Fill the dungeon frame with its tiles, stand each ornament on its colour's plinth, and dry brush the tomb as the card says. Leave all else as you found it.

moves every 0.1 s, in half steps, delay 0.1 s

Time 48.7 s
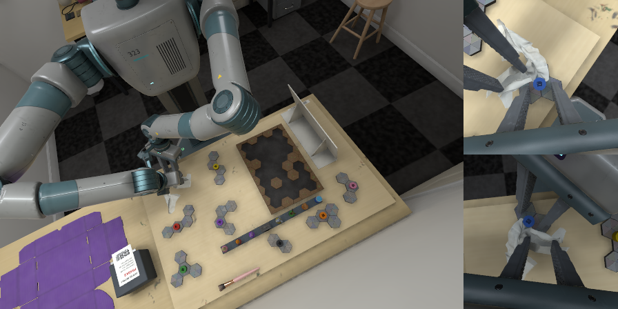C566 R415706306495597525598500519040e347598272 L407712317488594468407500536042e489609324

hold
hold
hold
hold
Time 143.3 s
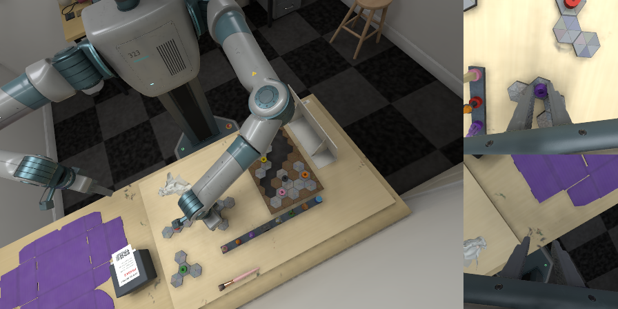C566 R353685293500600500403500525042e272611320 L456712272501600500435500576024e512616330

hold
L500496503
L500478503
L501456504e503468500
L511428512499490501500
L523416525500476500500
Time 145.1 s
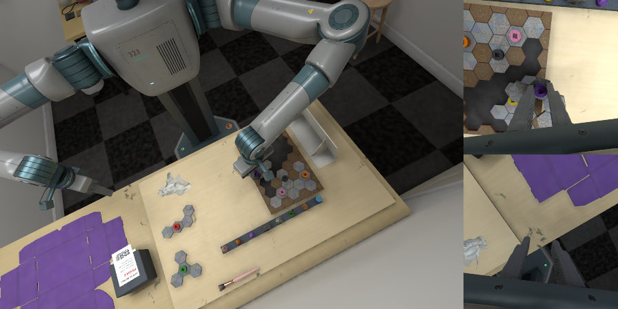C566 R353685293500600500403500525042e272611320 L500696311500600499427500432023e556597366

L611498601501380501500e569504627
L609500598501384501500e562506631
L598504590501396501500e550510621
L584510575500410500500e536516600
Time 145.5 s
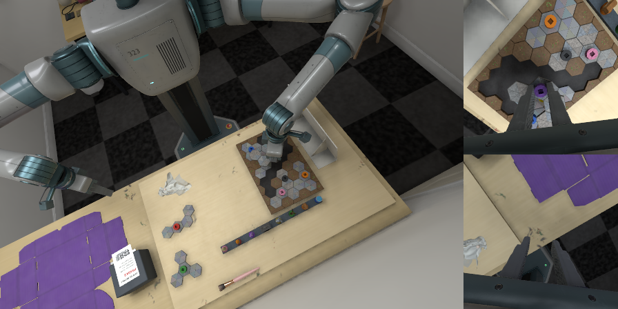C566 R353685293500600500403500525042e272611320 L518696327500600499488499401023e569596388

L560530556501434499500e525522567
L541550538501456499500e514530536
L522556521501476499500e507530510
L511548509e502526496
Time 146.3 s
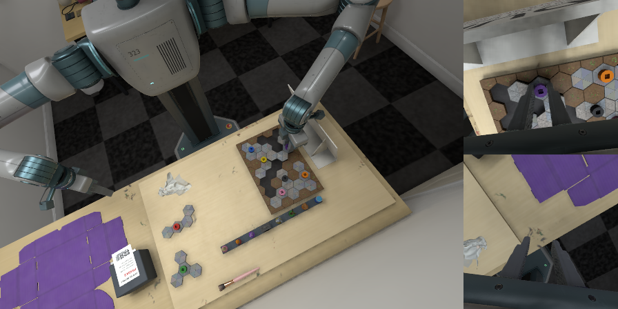C566 R353685293500600500403500525042e272611320 L532707339501600500537500407023e574603403

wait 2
L500500500499500501500
L500504500499498501500
L501508501
L501512501
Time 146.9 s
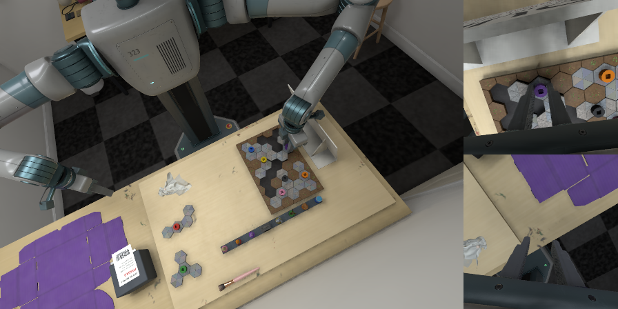C566 R353685293500600500403500525042e272611320 L532707339500600500537500407023e574603403

L501512501
L500512500e500520497
L500508500
hold
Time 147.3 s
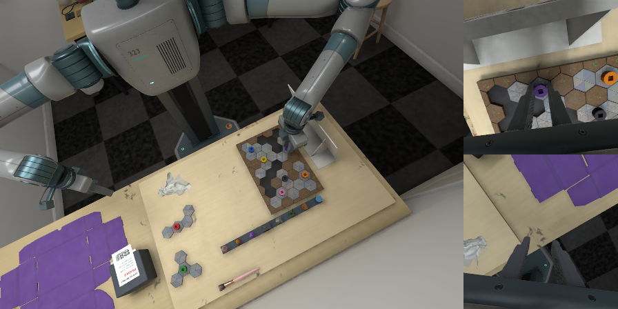C566 R353685293500600500403500525042e272611320 L532710339500600500537500407023e575605403

L501500501
hold
hold
R517500495500490500500 L501500501499500499514
R536502486500480500500 L501498501499500499509
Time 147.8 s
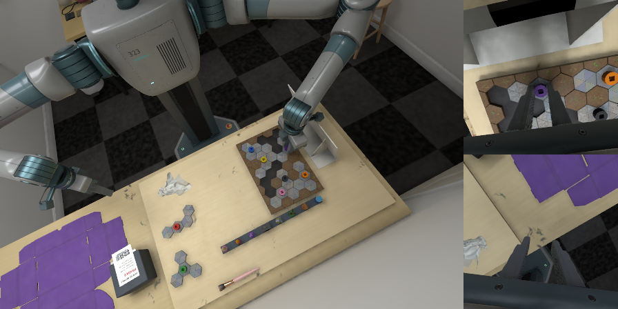C566 R353685293500600500403500525042e272611320 L532710339500600500537500407023e575606403

R570504470500462500500 L500482503
R598506455500448500500 L500462503
R622508443500436500500e617450374 L500440503
R634510438500428500500e634456374 L503428503500502500510
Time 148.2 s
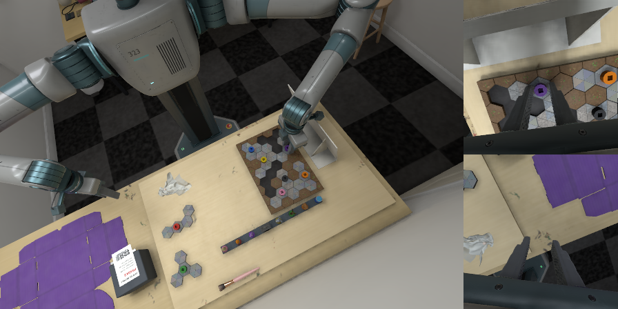C566 R362686289500600500400500507042e281607309 L532708339500600500537499407032e575605404

R639510435499426499500e640460386 L504414504
R641510437499424499500e643474399 L510400507501504501500
R641510437499424499500e644482411 L514376509501506501500
R639510438499424499500e647492423 L518356511500508500500
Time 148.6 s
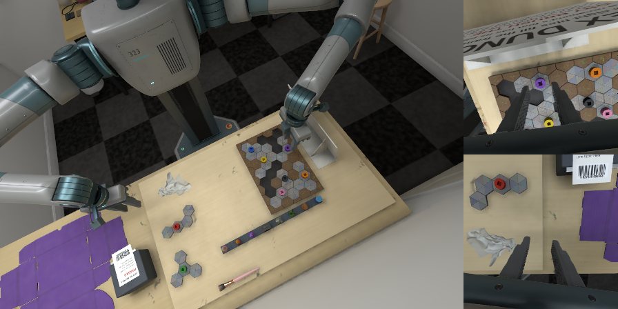C566 R385688278499600501406500466042e304599289 L533695339500600500536499407042e575599408

R626514442499432499500e629496439 L528346515500512500500
R611518448497440497500e618502453 L540348520500518500500
R588530459497452497500e596514465 L561372527500526500500
R569542468497462497500 L574402532500532500500
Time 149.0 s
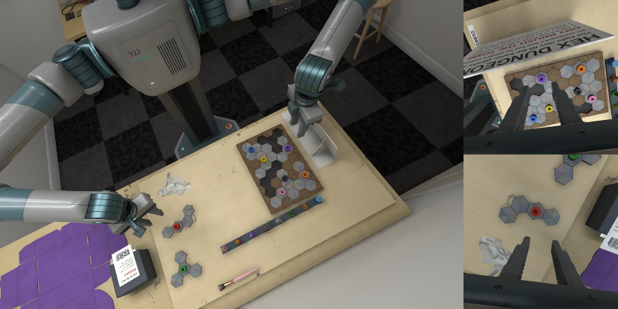C566 R407691268499600501428500431042e327598278 L537670341500600499530499405042e575589417

R546558479499474499500 L575442534501532499500
R529566484499482499500 L568472529503530500500
R513562491 L568494529501530499500
R504550496 L577510532501534499500
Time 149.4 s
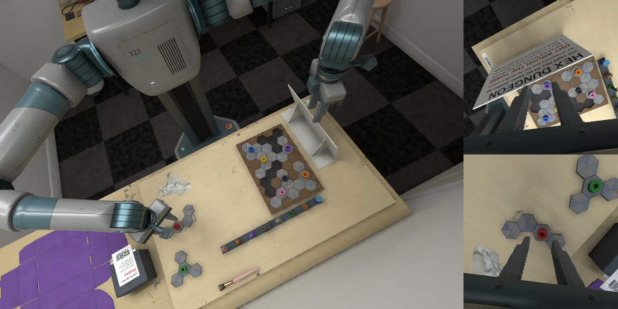C566 R417700264499600501442500419042e338603274 L550657346499600499512499401042e576589428

R500528500 L595534540500542497500e505534553
L612558546501548499500e504538554
L614586549501548499500
L610600545500546500500
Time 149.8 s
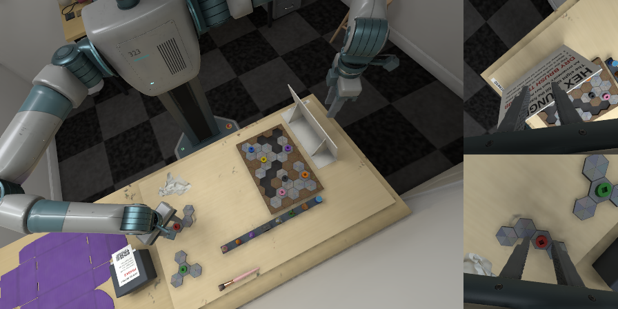C566 R418706263500600500443500418042e340607273 L565662352499600499489499401042e577594437

L594604538499540499500
L577592532499534499500
L556570524499524496500
L536548518500516497500
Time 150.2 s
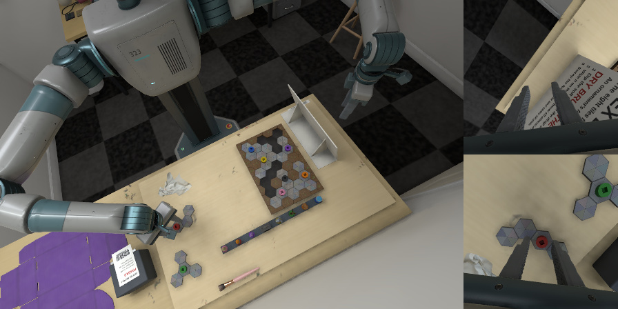C566 R418706263500600500443500418042e340607273 L582679359498600500465499406042e577602444

L518524508
L506508503499504499500
hold
hold
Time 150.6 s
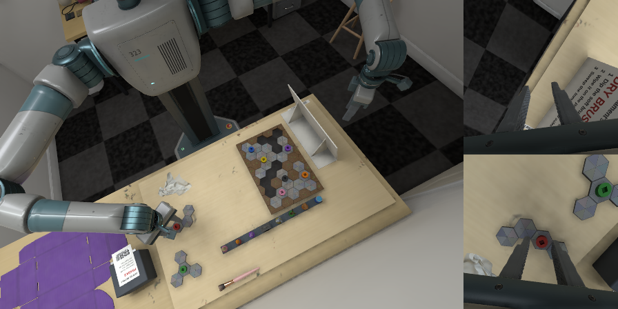C566 R418706263500600500443500418042e340607273 L587686361499600500459499409042e577604445

hold
hold
hold
R494500500 L496498501
L494496500
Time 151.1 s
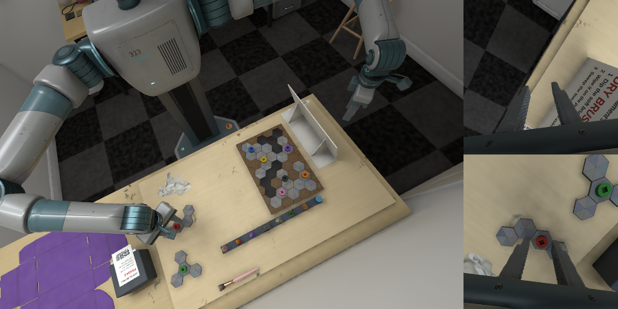C566 R418706263500600500443500418042e340607273 L587686361500600499458499409042e577605445

hold
hold
hold
hold
R497510500
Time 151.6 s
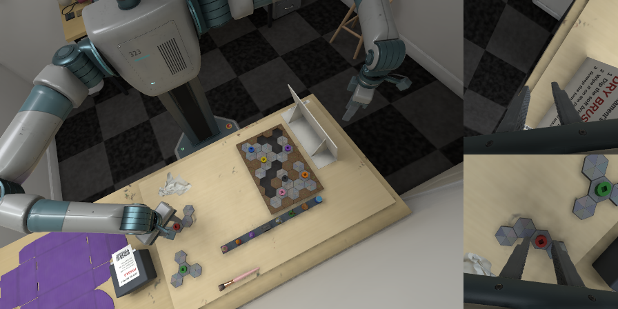C566 R418707263500600500443500418042e339607273 L587685361500600499459499409042e577605445

R497522500
R496530501
R497528500
R497518500
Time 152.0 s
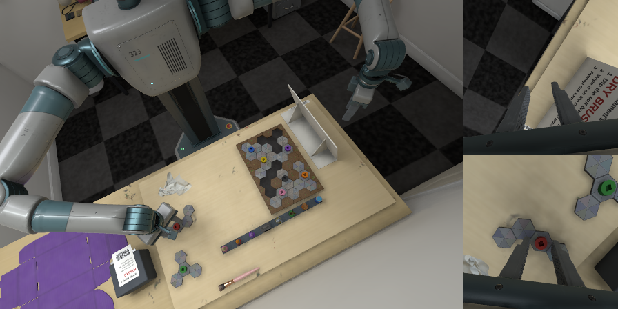C566 R417710263500600500443500418042e340609273 L587685361500600499459499409042e577605445

R499510501500500500460
R499504501500500500460
R499500501500500500476
hold
R499496501
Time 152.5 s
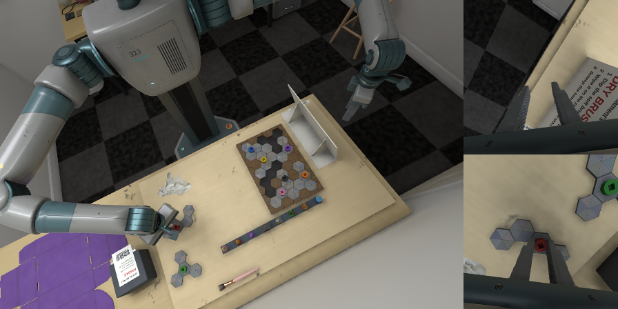C566 R418712262500600500443500418023e340610273 L587685361500600499459499409042e577605445

R499480501e500484500
R500458503e503472500
R510430507499510499500
R524416516500522500500
R554424532500546500500
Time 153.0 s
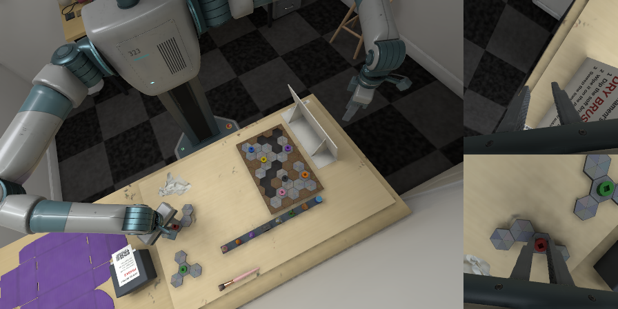C566 R418707263500600500442500418023e340607273 L587685361500600499459499409042e577604445

R585446547500568500500 L499498501
R611474560500590500500e611482487
R627488568500602500500
R635496574501610499500
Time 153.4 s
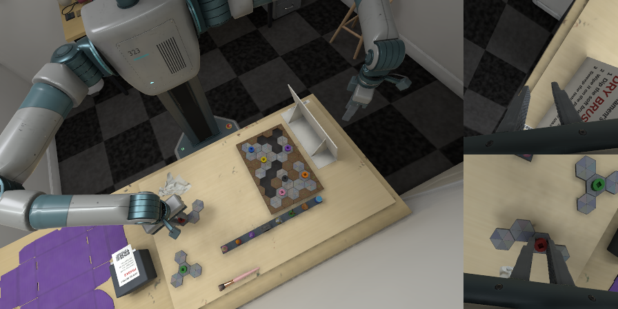C566 R430697269500600500418499443023e350601272 L587685361500600499459499409042e577604445

R639496575500614497500
R639498578500616497500e650502511
R640498577500616497500
R640498577500616497500
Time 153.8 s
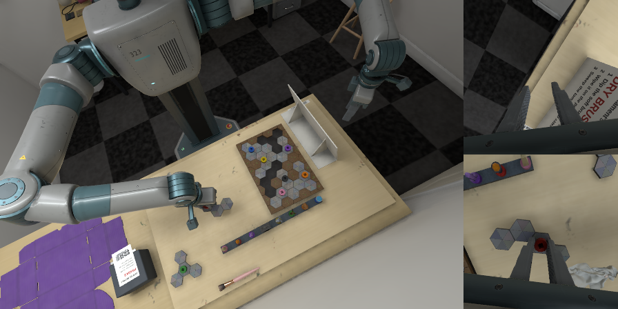C566 R454696282499600500400499504023e374601272 L587685361500600499459499409042e577605445

R642498578500616497500
R642498578499616499500
R640498577499616499500
R639500575499616499500e644510566
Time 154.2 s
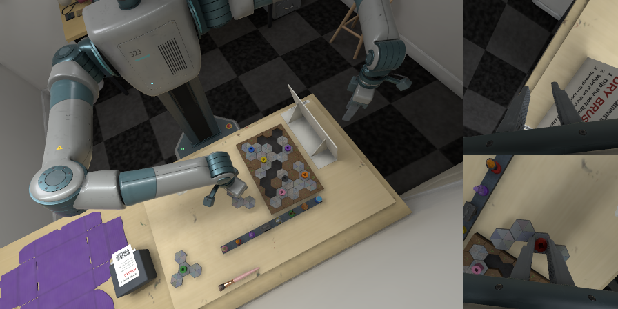C566 R478696294499600500425499566023e399602277 L587686361500600499459499409042e577605445

R633498572497612497500e632508571
R620500566497600497500e619510572
R603506557497586497500e598516567
R575526542499564496500e577530553
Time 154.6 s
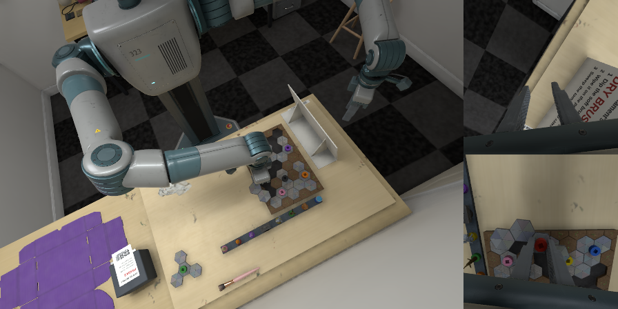C566 R501697307499600500481500598023e423603289 L587685361500600499459499409042e577604445

R550546527500546497500e554540540
R526556514
R510550505499512499500
R501530501
